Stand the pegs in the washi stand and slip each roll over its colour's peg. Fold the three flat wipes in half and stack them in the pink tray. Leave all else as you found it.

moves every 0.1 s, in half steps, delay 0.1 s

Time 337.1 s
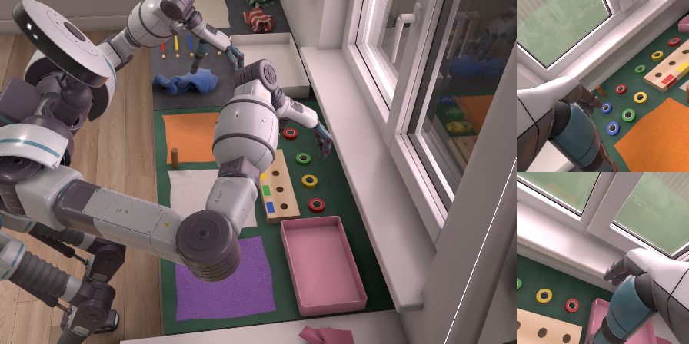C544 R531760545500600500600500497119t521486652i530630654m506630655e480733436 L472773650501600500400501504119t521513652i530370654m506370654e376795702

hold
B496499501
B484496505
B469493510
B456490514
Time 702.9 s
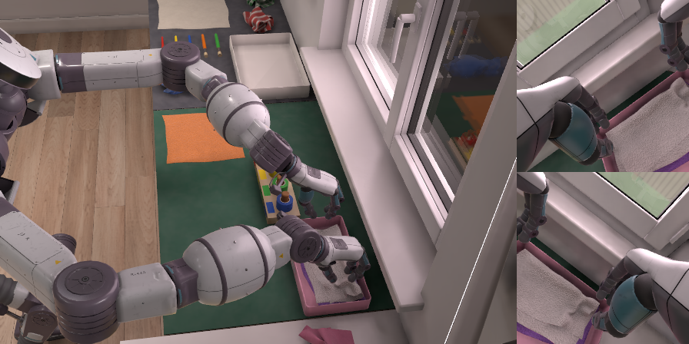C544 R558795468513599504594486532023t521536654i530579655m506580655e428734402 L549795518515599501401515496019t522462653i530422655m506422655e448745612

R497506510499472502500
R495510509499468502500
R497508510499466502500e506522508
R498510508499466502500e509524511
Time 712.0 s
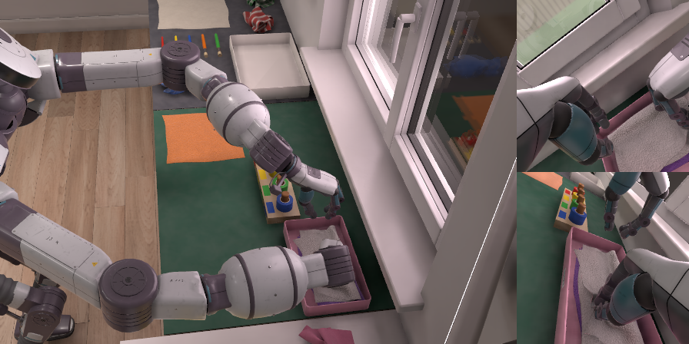C544 R552815481502600506529494596000t521548655i529566656m506564655e441755420 L549795518515599501401515496019t522462653i530422655m506422655e448744612

hold
hold
hold
hold
R499500498500498500500 L498508493499500502500
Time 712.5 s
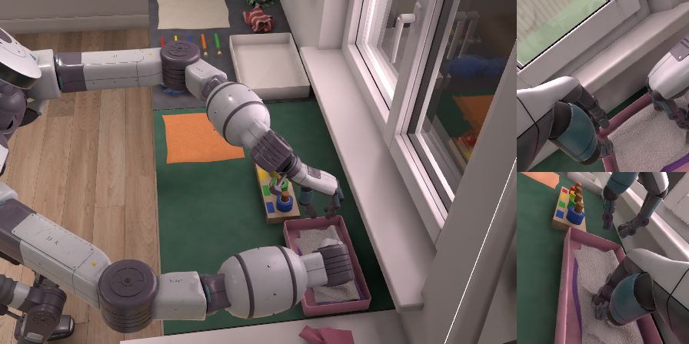C544 R552815481502600506530494595000t521548654i530566656m506564655e441755420 L549795518515599501401515496019t522462653i530422655m506422655e448744612

R499500496500494500500 L498516487499500504500
R500502494500488500500 L496526478498500506500
R500502492500484500500 L496530474500498506500
R501500490500480500500 L493536475500498506500
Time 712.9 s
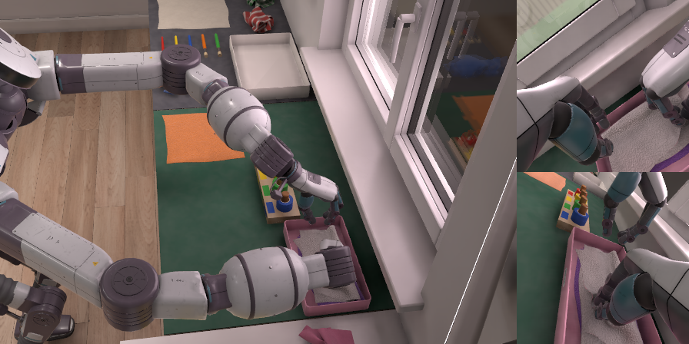C544 R552815480502600506522493597000t521549654i530566656m506564655e442756423 L548799514511599501401511495019t522462653i530422655m506422655e449747608

R500500487500478500500 L492538479500500506500e502512480
R501500490499480502500 L493540481498500506500e501512484
R502500488499482502500 L494538486499500504500
R500500492500486500500 L497534491499500504500
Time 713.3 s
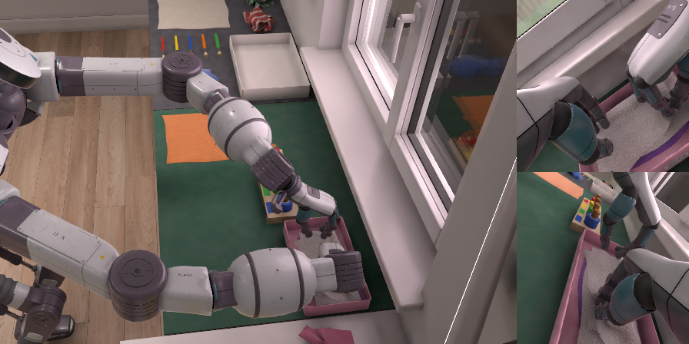C544 R552815477501600507507493599000t521549654i530566656m506564655e445756430 L547808510507600500400507495019t522462653i530422655m506422655e450750604

R500502494498490499500 L498524493
L497510495499500502500
hold
L500500500
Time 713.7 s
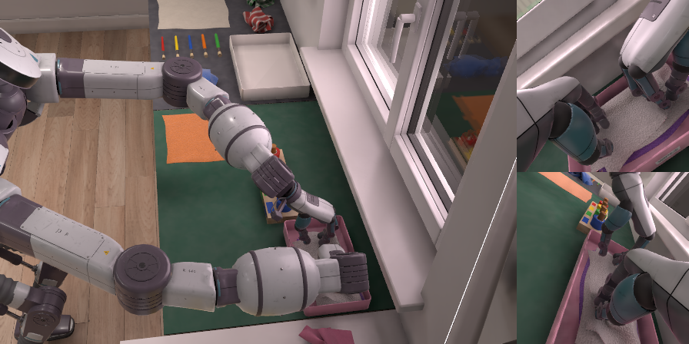C544 R552815476501600506503494600000t521549654i530566656m506564655e446756432 L546811509505600500400505495019t522462653i530422655m506422655e450752603

R500500500
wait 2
Rt502517495
Rt502510496i499495497m500499498
Rt501498498i500507500m500508499
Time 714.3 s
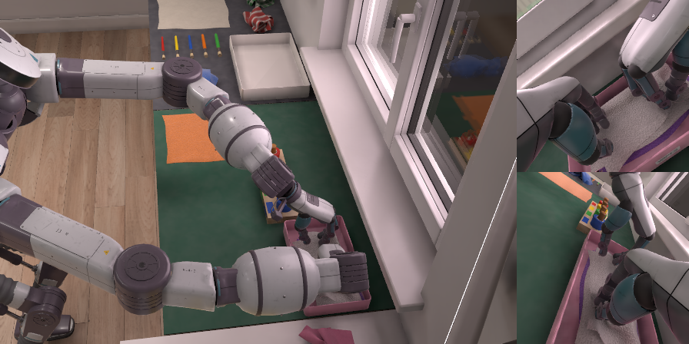C544 R552815476501600506503494600000t521549654i530566655m506565655e446756432 L546811509505600500400505495019t522462653i530422655m506422655e450752603

Rt501489499i500514501m500513500
Rt501487500i500512500m500513500
Rt500490500i500506499
Rt500497500m500503500
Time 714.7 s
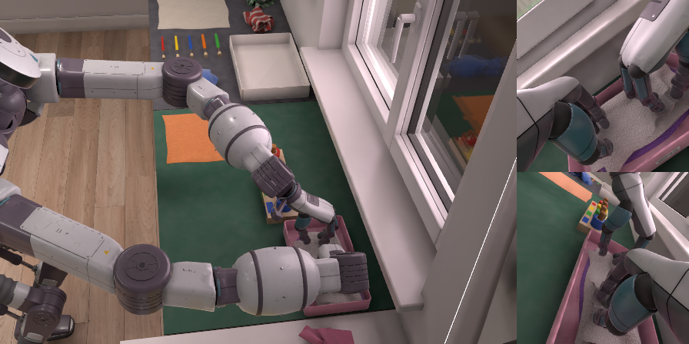C544 R552815476501600506503494600021t521538653i530579655m506578654e446756432 L546811509505600500400505495019t522462653i530422655m506422655e450752603

hold
hold
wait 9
R501500498504500501500 L501504498
R501500498506500500500 L501508498
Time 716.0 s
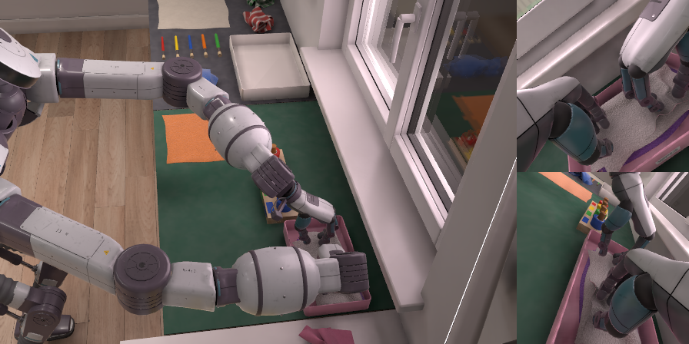C544 R552815476501600507503493600021t522537653i530579655m506579655e446756432 L546811509505600500400505495019t522462653i530422655m506422655e450752603

R501502496509500499500 L501510498
R499502496513500500500 L500510500
R499502496516500501500 L500510500501500502500
R499504496517500499500 L500510500
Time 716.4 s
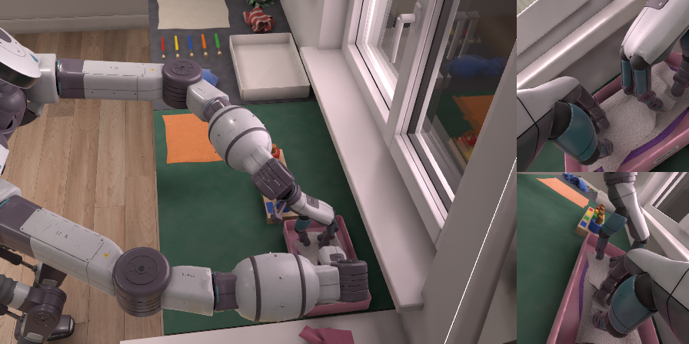C544 R552815476501599516503484599021t521538653i530579655m506579655e446759431 L546813509504600500400504495019t522462653i530422655m506422655e450754602

R499504496517500499500 L501510498
R500504494515500500500 L502510501
R501506498510500501500t500499500 L502510501
R500506500508500500500 L502510501
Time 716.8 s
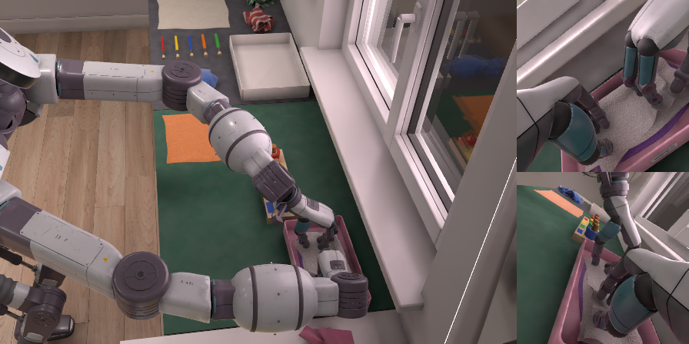C544 R552815475501597526503474597020t521539653i530579655m506579655e445762431 L546815508504600500400504495019t522462653i530422655m506422655e450755602

Rt500498501
Rt500498501
Rt500497501 Lt499500500
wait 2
L501504502499502502500
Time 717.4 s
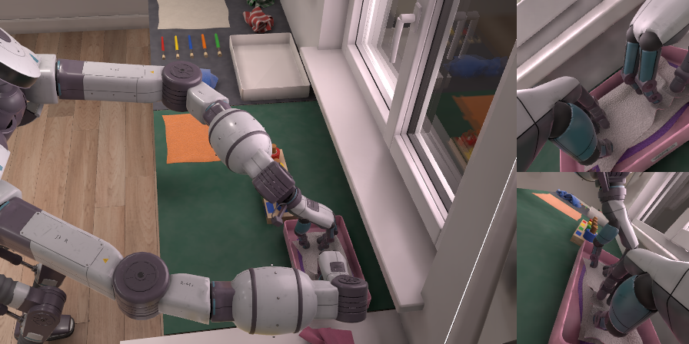C544 R552815475502596528503472596020t521538653i530579655m506579655e445762432 L546816508504600500400504495019t521462653i530422655m506422655e450755601

Rt500496501 L502504507
L503502509500504500500
L503502509
L503502509500504500500
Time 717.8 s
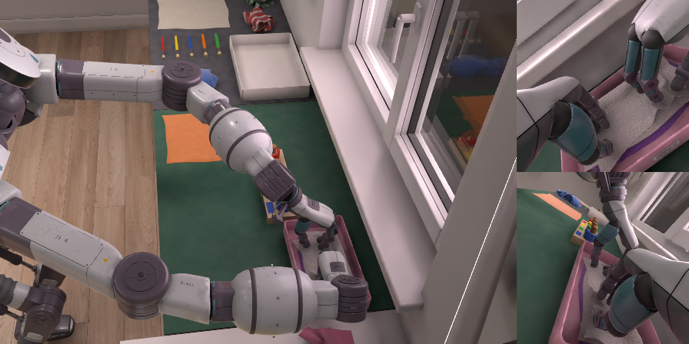C544 R552815475502596528503472596021t521538653i530579655m506579655e445762432 L546815510503600500400503497019t521462653i530422655m506422655e449755603

Rt501496501 L504502507500504500500
L504502507500504500500
Rt501495501 L504502507500504500500e499494510
L504502507500504500500
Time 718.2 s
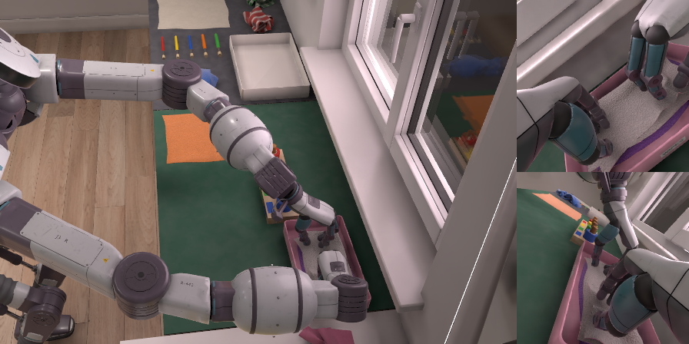C544 R552815475502596528503472596021t521538653i530579655m506579655e445762432 L547816511503600500400503500019t521462653i530422655m506422654e449755605

L504502507500504500500
hold
L501502502
hold
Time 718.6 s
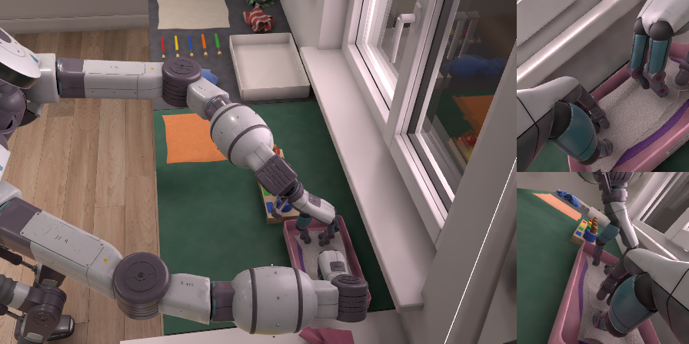C544 R552815475502596528503472596021t521538653i530579655m506579655e445762431 L547815513503600500400503502019t521462653i530422655m506422654e449755606

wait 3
Rt500495501 L502504501
hold
hold
L503504503
L505504506500502500500
L506504508500504500500
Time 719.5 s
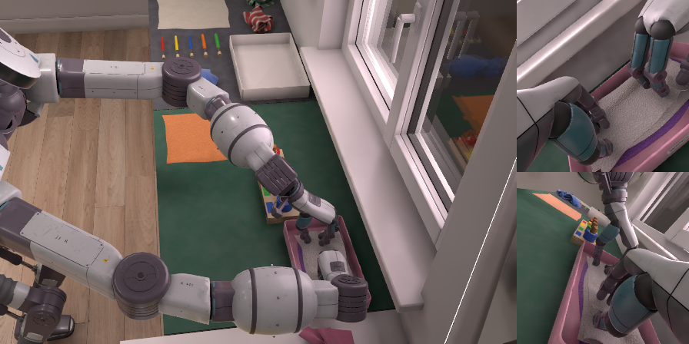C544 R552815475502596528503472596021t521538653i530579655m506579655e445762431 L548816513503600500400503502019t522462653i530422655m506422654e449755607

L506504508500504500500
Rt500494501 L504504507500504500500
L504504507500504500500
L506504508500504500500
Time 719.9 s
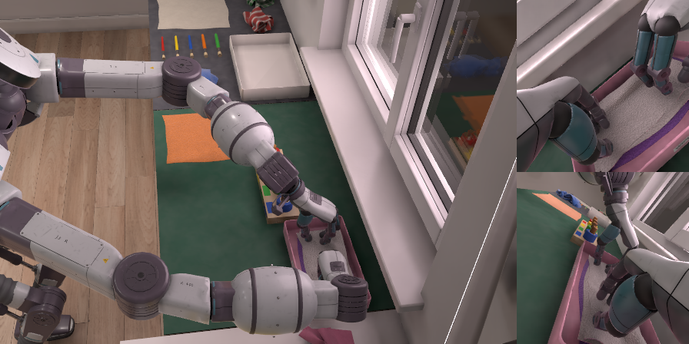C544 R552814475502596528503472596021t521537653i530579655m506579655e445762431 L548816515503600500400503505019t522462653i530422655m506422654e449755608

L506504508500504500500
hold
hold
Lm499500500
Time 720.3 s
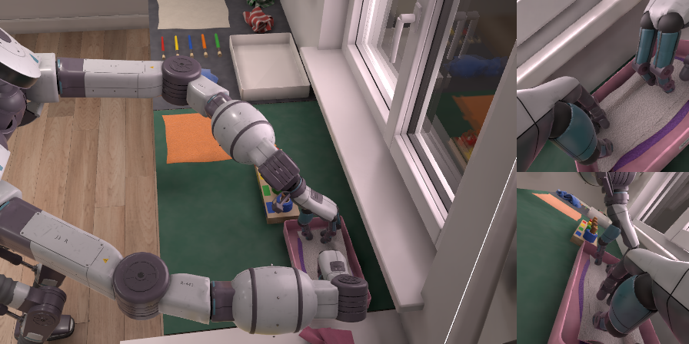C544 R552814475502596528503472596022t521537653i530579655m506579655e445762432 L549816516503600500400503507019t522462653i530422655m505422654e448755609

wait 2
R500498500e499490496 L502496501t499500501
R500486500498502501500 L502488501
R498470499496504501500 L500478500500498500500m501500500
R495456503494506500500t500501500 L498468501t500500499
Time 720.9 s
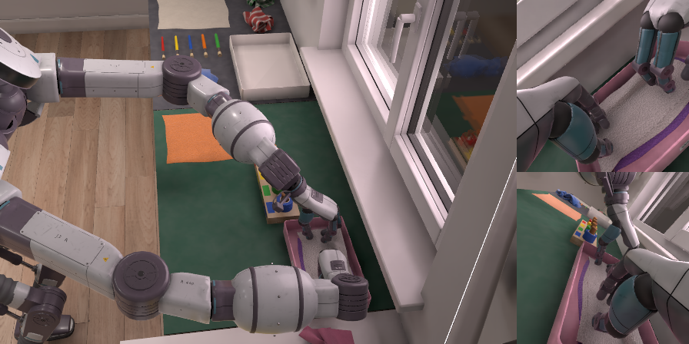C544 R552813475501596527504473596026t521533654i530579655m506579655e445760429 L549814516503600500400503507019t521462654i530422655m505422654e449754609

R493450502492514500500t500504499 L493456504501496498500e499472510
R491452501491524501500t500505499 L485452508e499468516
R488456498491530501500 L481450509500496500500e499472518
R485454500491532501500 L476454511500496500500e494476525
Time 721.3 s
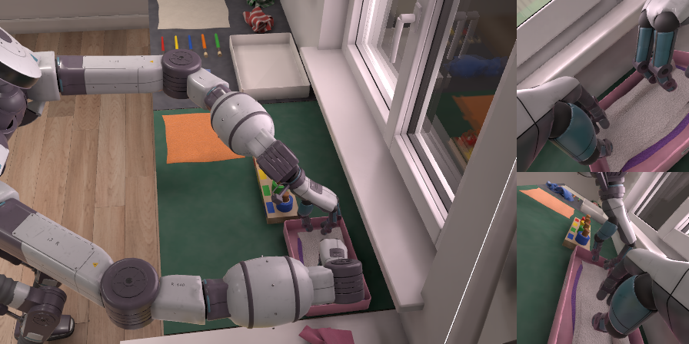C544 R550803475503598520517480597023t521536653i530579655m506579655e439754417 L547805517504600500400504504019t521462653i530422655m506422654e448748612

R483456501493532502500 L475454513500496500500e494474525
R479458502493534502500 L474454515500496500500
R476470503495534503500 L472460517500496500500
R476476503498534501500e462466453 L468464522500496500500
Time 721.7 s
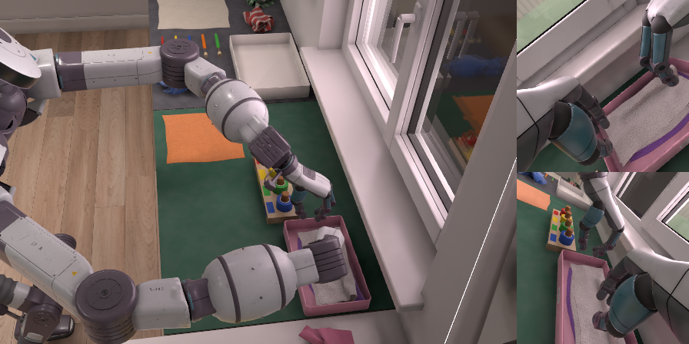C544 R546794475505599512540487591022t521537653i530579655m506579655e431746405 L541795520505600500400505501019t521462653i530422655m506422654e447743618

R474482504498532501500 L465472525500496500500
R474482504498532501500 L462478530500494500500
R473486506497532503500 L462484530
R475486505497528503500 L463484531501496502500e487484536
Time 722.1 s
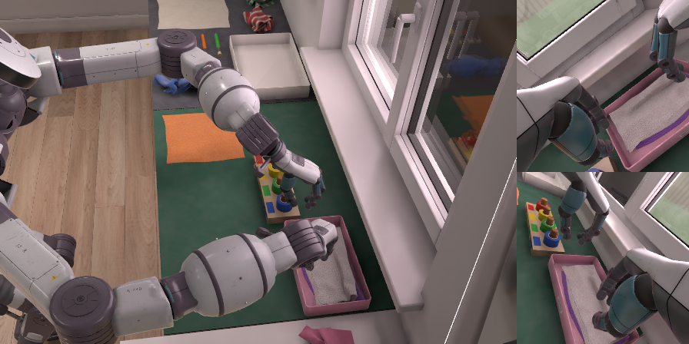C544 R541790476506599508562490578022t521537653i530579655m506579655e424739397 L533789526506600500400506497019t521462653i530422655m506422654e444741627

R480488504498524501500 L469486526
R482490503498520501500 L473488521501498502500
R487494500498514501500 L481494515499498502500
R493496502500508500500e495482496 L488494511500498500500
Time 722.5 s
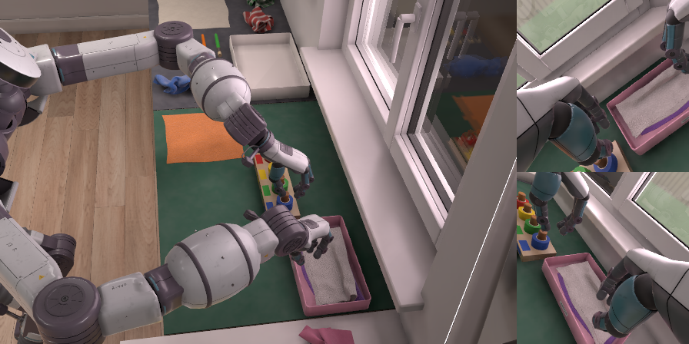C544 R536788477506600505574492567022t521537653i530579655m506579655e420735394 L527787531506600500400506495019t521462653i530422655m506422654e442739633

R498498501500504500500e500490500 L494498505
Re500498500
hold
hold
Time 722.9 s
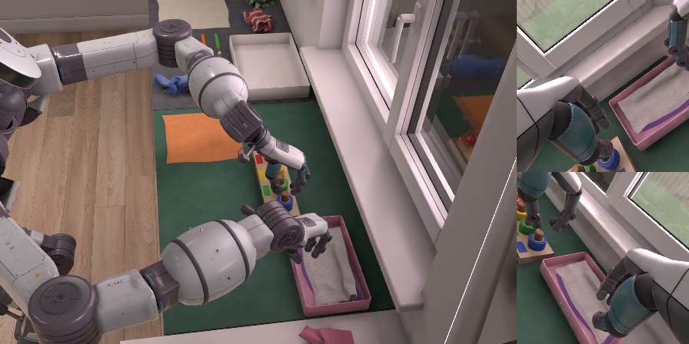C544 R536787477506600505576492564022t521537653i530579655m506579655e420734394 L526786532506600500400506495019t521462653i530422655m506422654e441739634

hold
hold
L499498502
L498498501
hold
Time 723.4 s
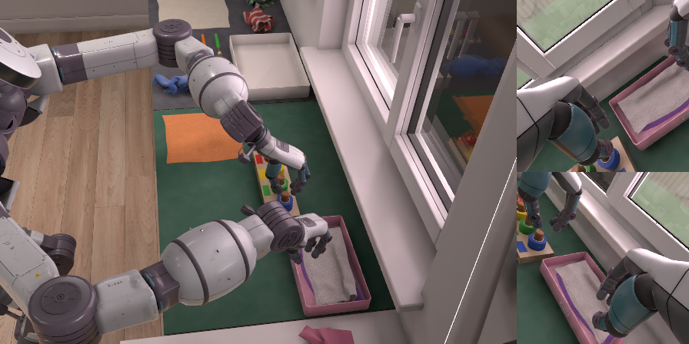C544 R536787477506600505576492565022t521537653i530579655m506579655e420734394 L525786532506600500400506495019t521462653i530422655m506422654e441739634

hold
hold
R496502507t500496500i500504500m500503500 L496500505t500504500i500496500m500496500
R490500514500502500500t500493500i500507500m500507500 L490500514t500507500i500493500m500493500
R480500525500504500500t500490500i500510500m500510500 L482500524t501510500i500490500m500490500
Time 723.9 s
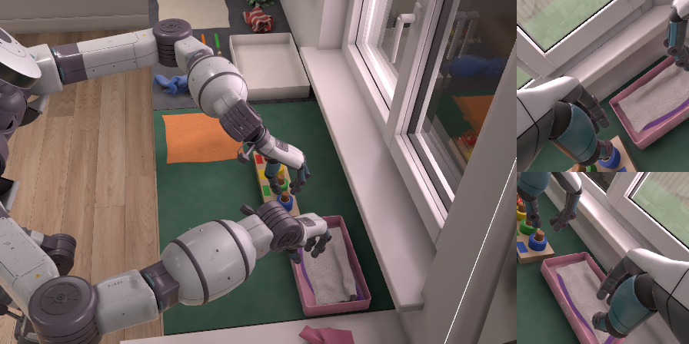C544 R535788478506600505576492564029t521534653i530583655m506582655e420734394 L524786533506600500400506495026t521465653i530419655m506418654e441739635

R472498537499506502500t500489500i500510500m500511500 L473500534t501511500i500489500m500490500e482496538
R463498552499508502500t500489500i500511500m500511500 L463500547499500502500t500511500i500489500m500489500e477494547
R456498562500510500500t500489500i500511500m500510500e498480506 L455498557t500511500i499490500m500489500e469498560
R447500570498510501500t500491500i500508500m500508500 L448500566t500510500i499491500m500490500e460498569
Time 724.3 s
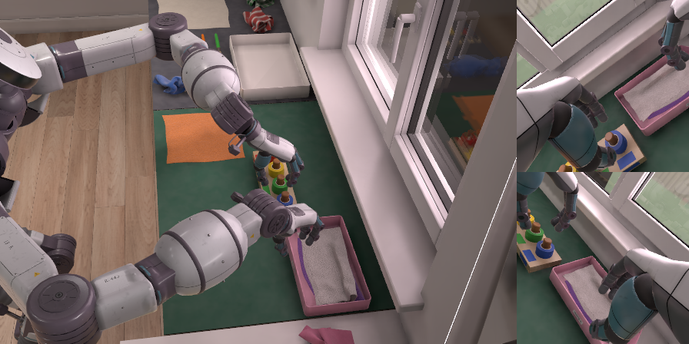C544 R527788488505600504580493559056t521520653i530597655m506597655e420731394 L517786542505600500400505495054t521479653i530405655m506404654e435739646

R444496575498510501500 L445498571i500494500m500494500
R442502579499512502500 L444500575501500502500t500503500
R443500577499512502500 L444500573
R443500577499512502500e518484524 L442500572e443498570
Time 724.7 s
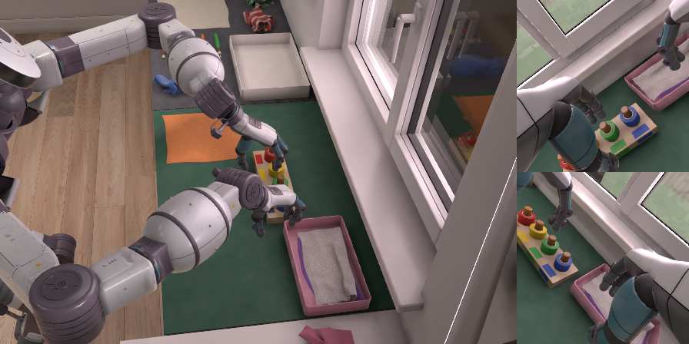C544 R515787505505600503585494552066t521515653i530601655m505601655e422728397 L505786558505600500400505495066t521485653i530399655m506399654e425739662

R443500577499512502500e523482528 L442500572e439494569
R443500577499512502500e527482533 L442500572
R443500577499510502500e532488539 L444500573501500504500
R447500578499510502500e535488544 L446500575
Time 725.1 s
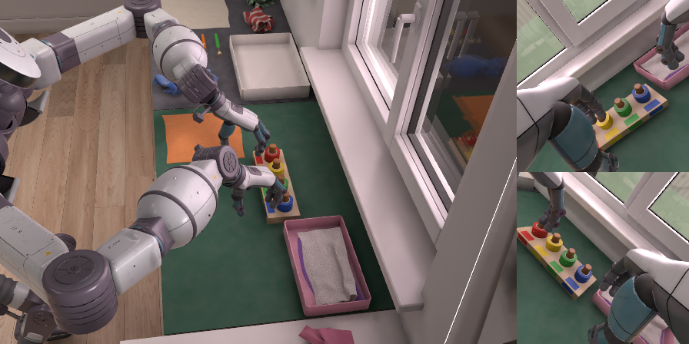C544 R502787521504600502589495545066t521515653i530601655m505601655e428724404 L492786573505600500400505495066t521485653i530399655m506399654e411739676

R448502580499512502500e539484552 L447502576
R451506583499510502500e542484561 L451508579
R457506585499506502500 L456506581
R459510586499504502500 L460510584
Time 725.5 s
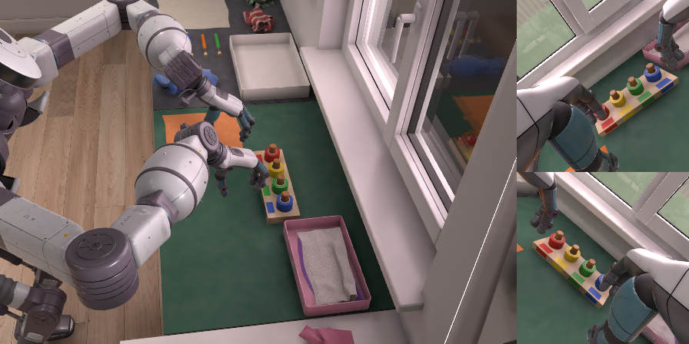C544 R492788538503600502592497538066t521515653i530601655m505601655e436722416 L481787590504600500400504495066t521485653i530399655m506399654e393741689

R463508587499504502500e544492576 L463510585501500502500e413502546
R463510587498504501500e541490579 L465512586e412498540
R465510588498504499500e540494588 L465512586e406502540
R462512589500506500500e538494589 L465514586499498502500
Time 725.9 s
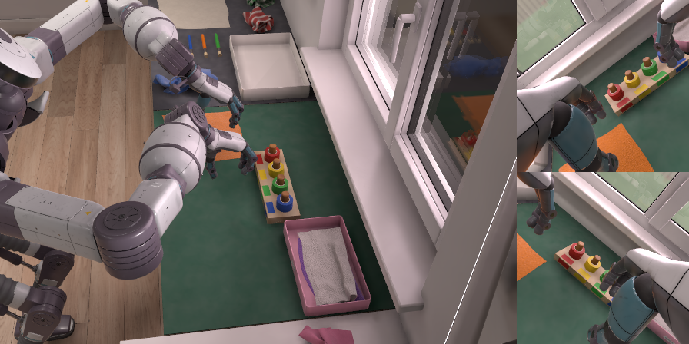C544 R484790557502600501594498535066t521515653i530601655m505601655e445720433 L473790608503600501400503495066t521485653i530399655m506399654e374741699

R464510589e534496588 L465512586
R463510587499504502500e531502591 L463510585499500502500
R463510587499506502500e528500594 L463510585
R463512587500506500500e525502597 L463512585499500502500
